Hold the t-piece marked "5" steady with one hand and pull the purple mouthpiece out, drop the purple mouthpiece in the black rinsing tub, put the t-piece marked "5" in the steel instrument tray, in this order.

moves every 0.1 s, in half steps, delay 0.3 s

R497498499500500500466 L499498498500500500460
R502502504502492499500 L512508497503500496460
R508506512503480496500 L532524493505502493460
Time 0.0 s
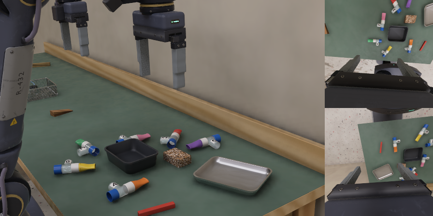C519 R497553441500600500445500584110e456498374 L440551518500600500555500416110e365497497

R513510518503472496500 L556542491506502490500
R519512526503466496500 L574554489507502488460
R521514530505464496500 L582560490508502485471
R520514528505464496500 L583562489510502484500
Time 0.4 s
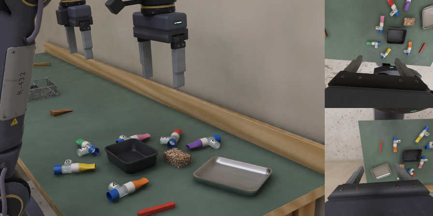C519 R499554443501600501435500576076e457498376 L447557517504600503554500416082e369497498

R520514528506464495500 L581562488510502484500
R521514530506464495500 L582564490510504484500
R519516531505464496500 L582566491507504483500
R519516531505464497500 L582564491507502483500
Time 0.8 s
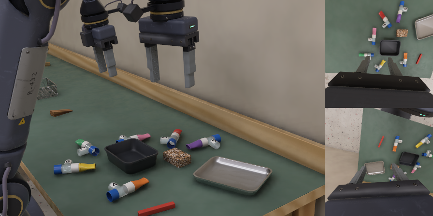C519 R504557450503600505417500556076e462499379 L465570516514599509553501415053e380498500

R519514531507464497500 L581564492510502484500
R518512529507464497500 L581566494510502484500
R517514532506464499500 L581570497507502483500
R519514531506464499500 L577570499507502483500
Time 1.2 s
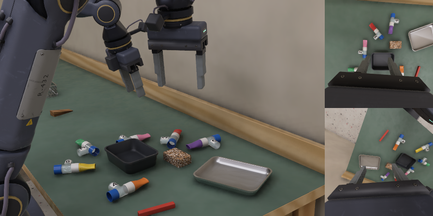C519 R508561457503599510405500532076e466501383 L483584514525596515551500414053e395501501

R518516529506464499500 L574570502510502484500
R517514530506464499500 L572572503510502484500
R516512528506468499500 L561568506508504485500
R512510521506472499500 L543554511506502486500
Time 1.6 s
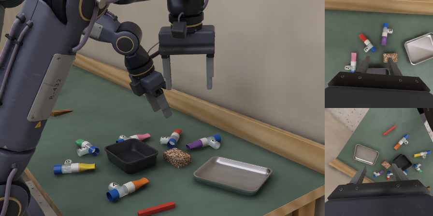C519 R513564463500599515400500505076e472504387 L500599514535591520550500413053e411507500

R503504512504480500500 L524534508505502491500
R500500504
L501500502501500497500
hold
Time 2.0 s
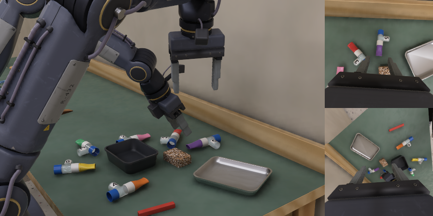C519 R516567468497598519401500484076e476507390 L510612515543587524548500412053e422513497

R497500499
hold
hold
hold
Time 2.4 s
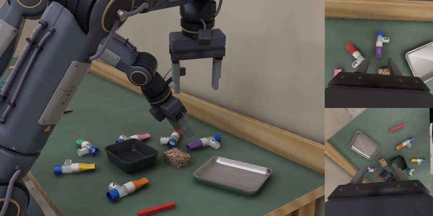C519 R516567468497598519401500484076e477507390 L511612515544587524548500412053e422513497

R496496500 L496498500
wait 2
R497498499 L498498501
hold
L501504502
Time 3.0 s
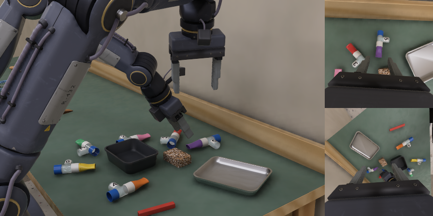C519 R516566468497598519401500484076e476507390 L510612516544587524548500412053e422513497

L512524506
L521546512
L525552515
L521546512
L515532508
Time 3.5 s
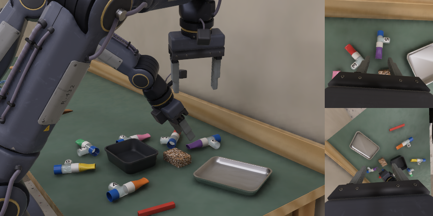C519 R515566468497598519401500484076e476507390 L513617517544587524548500412053e426517498

L509518505
hold
hold
L498498501500500500460
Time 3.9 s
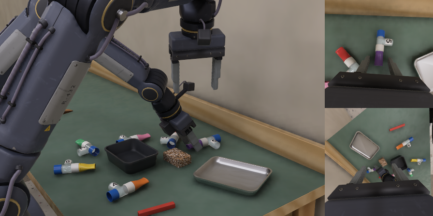C519 R516566468497598519401500484076e476507390 L517625519544587524548500412053e432523498

L498498501500500500460
L497498499500500500460
L497498499
hold
L498498501500500500460
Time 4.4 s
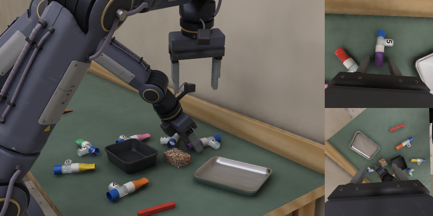C519 R516566468497598519401500484076e476507390 L517625519544587524548500412053e432523499

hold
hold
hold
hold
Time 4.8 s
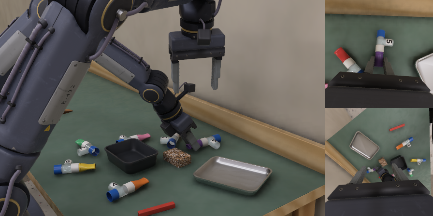C519 R516566468497598519401500484076e476507390 L517625519544587524548500412024e432523499

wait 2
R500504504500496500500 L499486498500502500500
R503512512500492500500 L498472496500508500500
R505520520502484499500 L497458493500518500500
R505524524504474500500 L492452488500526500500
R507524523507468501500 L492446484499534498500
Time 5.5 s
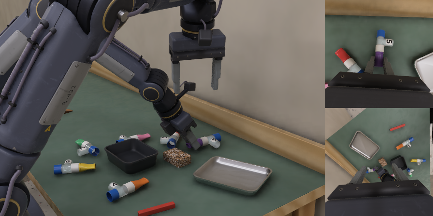C519 R516568469496598519402500481076e477508391 L517622519544587523546500411024e430522500

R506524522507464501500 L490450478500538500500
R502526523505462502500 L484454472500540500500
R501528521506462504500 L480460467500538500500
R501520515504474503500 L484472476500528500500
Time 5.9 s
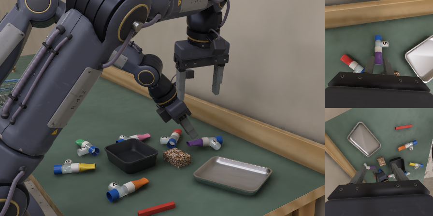C519 R518573475491597521409500459076e483513395 L516612516549587512524500403014e421518508

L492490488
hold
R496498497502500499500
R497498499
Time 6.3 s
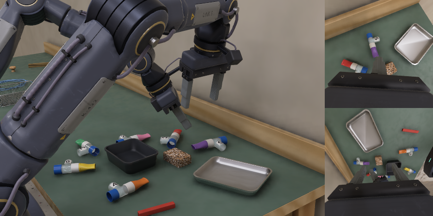C519 R518577478485597521418499443076e487517398 L513606511550587503505501400000e415517513

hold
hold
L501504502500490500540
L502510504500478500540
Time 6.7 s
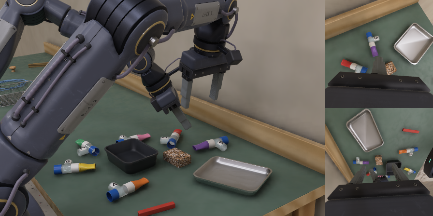C519 R518577478485596522418500443076e487517397 L513606511550587503505500400000e415517513

L504512503500474500540
L504512503500474500540
L504510505502474499536
L503512505502474499500
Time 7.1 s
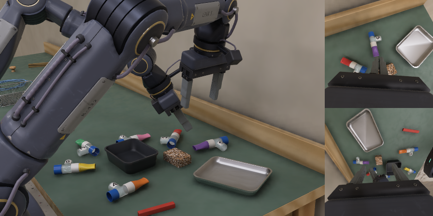C519 R518577478485596522418500443076e487517397 L514608512549587509517500401016e418516509

L502512504499474498500
L503514505499476498500
L512530507500484500500
L523546511
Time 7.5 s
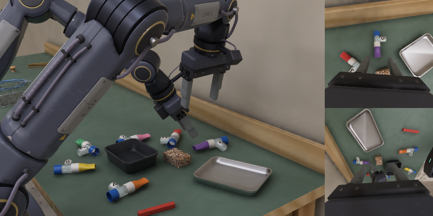C519 R518577478485596522418500443076e487517397 L515611513547587518536500407052e423516501

L526552512
L521546512
L515534508
L509520505
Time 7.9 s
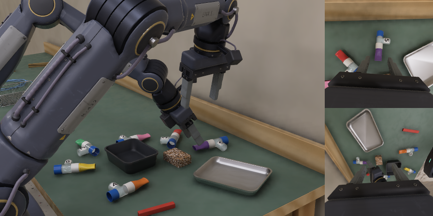C519 R518577478485596522418500443076e487517397 L519620515545587521542500409052e430521499

L503508501
hold
hold
L497498499500500500460
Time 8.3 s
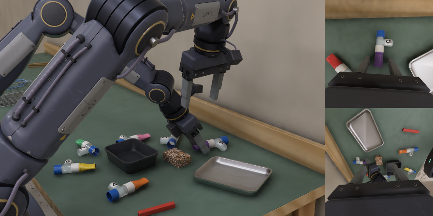C519 R518577478485596522418500443076e487517397 L522625516545587521542500409052e434526500

L499498498500500500460
L499498498500500500460
L497498499500500500460
L497498499500500500468
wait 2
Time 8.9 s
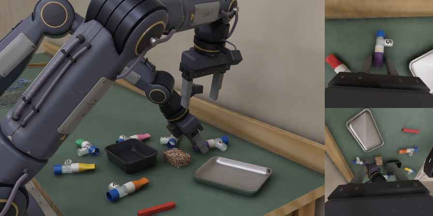C519 R518577478485596522418500443076e487517397 L522625516545587521542500409026e434526500

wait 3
R497502504500496500500 L497482499500502500500
R497506508500492500500 L496462497500506500500
R496510511499484498500 L492446493500514500500
R495512513499476498500 L486440485500520500500
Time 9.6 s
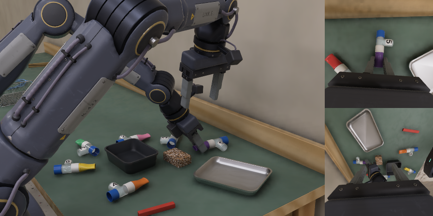C519 R518577478485596522418500443076e487517398 L522625516545587521542500409024e433525500

R495516513499470498500 L480438476500526500500
R495516513497466499500 L475446467500530500500
R494516512496464497500 L468454460499530498500
R494518512498464496500 L462464454500530500500
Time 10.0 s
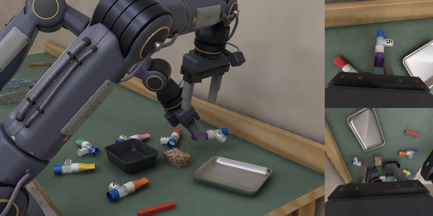C519 R518580480483597519426500432076e489520402 L520614514547587516531500405024e425519504

R495518507499464498500 L458472449500530500500
R496518506499464498500 L457480447500532500500
R495518507498464496500 L454490447498530501500
R494518505500464496500 L454496447498530501500
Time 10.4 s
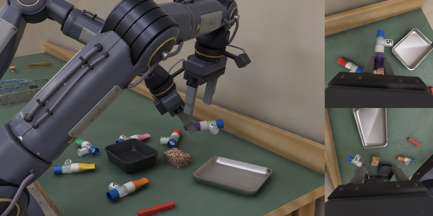C519 R517584483480597513447500415076e491525407 L513605505550586505509500400024e415514508

R494516501499468498500 L462498454500526500500
R496512497499474498500 L473500466500522500500
R497506499 L484500481
L492500493500504500500
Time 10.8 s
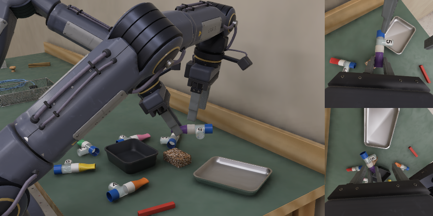C519 R517588484479598507471500404076e493528411 L504603494550586494487500401024e409511511

R499498498500500500500
hold
hold
R493526499
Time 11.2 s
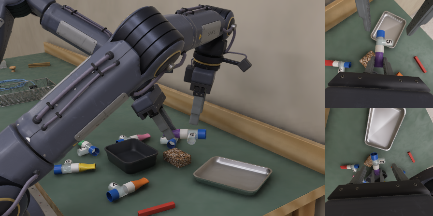C519 R516589484479598504479500402076e493529412 L502603491549587490480500402024e408511512

R488552499
R488560499500498500500
R488552499
R489538501
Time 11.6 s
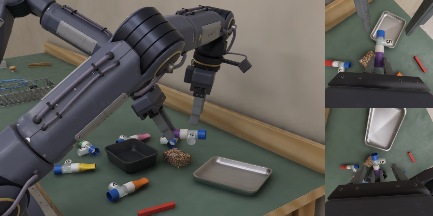C519 R516593484479598504479500402076e494530411 L502603491549587490480500402024e408512512

R493522499
R496510500
hold
hold
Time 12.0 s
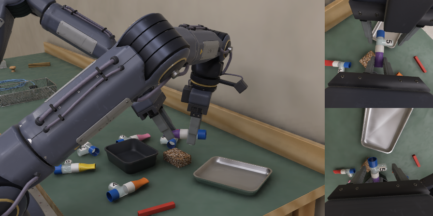C519 R514603484479598504480500402076e495532411 L502603491549587490480500402024e408511512

R497498499501500497460
R499498498501500497460
R499498498500500500460
R499498498500500500460
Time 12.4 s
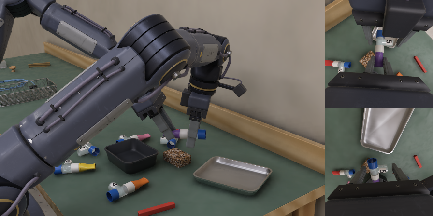C519 R514604484479598504480500402076e495531411 L502603491549587490480500402024e408511512

R497500499500500500460
R497498499500500500460
R497498499500500500490
R497498499500500500490
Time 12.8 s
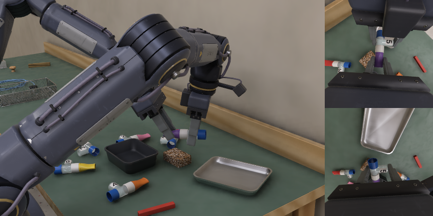C519 R514604484480598504480500402049e495531411 L502603490549587490479500402024e408512512

R497498499500500500490
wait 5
L500498500500500500516
hold
hold
hold
R499498498
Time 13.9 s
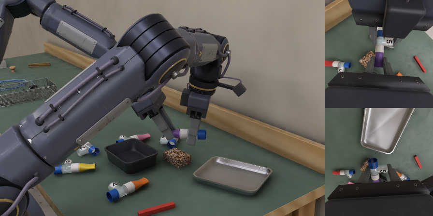C519 R514604484480598504480500402049e495531411 L502603491549587490479500402029e408512512

hold
L497500499492500502500
L498502496478500504500
L499502498466500508500
L498502496464500508500
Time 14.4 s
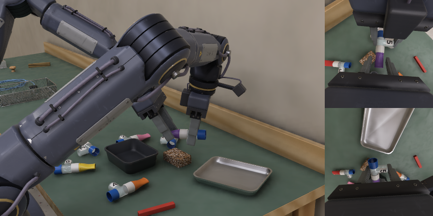C519 R514604484480598504480500402049e495531411 L502603490549587488479498402040e407512513

L498500496461500507500
L499500494463500507500e500562560
L500500496463500507500
L500500496462500509500
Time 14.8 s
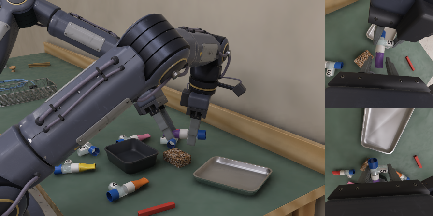C519 R514604484480598504480500402049e495531411 L502604490544583466480472406040e407522525

L500500496470500508500
L498498496486500502500
hold
hold
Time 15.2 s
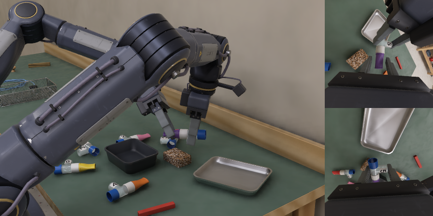C519 R514604484480598504480500402049e495531411 L502604489539574446483448416040e407534535

L499500498500500500460
hold
hold
hold
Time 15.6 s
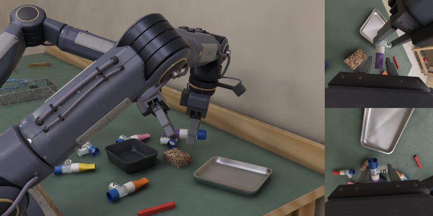C519 R514604484480598504480500402049e495531411 L502604489540573445483447417040e406534535

hold
hold
hold
hold
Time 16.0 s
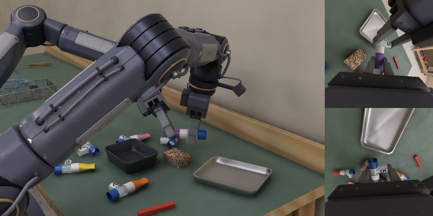C519 R514604485480598504480500402049e495531411 L502604489539573445483447417022e406534535

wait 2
L495500503516500497500
L491500504532500493500
L490500503540500492500
L491500504540500492500
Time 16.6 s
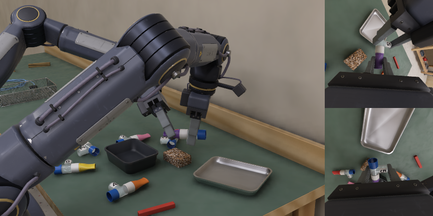C519 R514604485480598504480500402049e495531411 L502604489540575447482450415022e406533535

L489502505540500492500
L489502505540500492500
L487502506541500493500
L487500506541500493500
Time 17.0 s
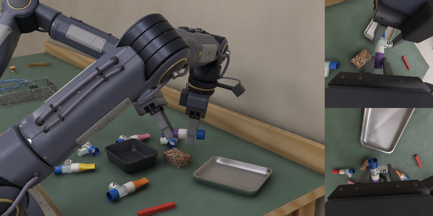C519 R513604485479598504481500402048e495531411 L501604490545584470480476405022e406521524

L487500506539500494500
L487500506539500494500
L486500507539500494500
L481500507537498493500
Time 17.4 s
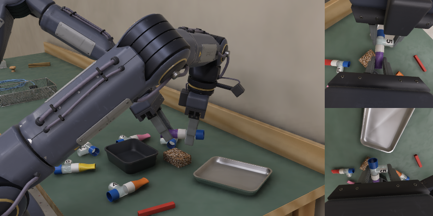C519 R512604485479598504481500402048e495531411 L500604491551586495479506402022e407510509

L472498507524498495500
L464496508
L464496508
L468498507
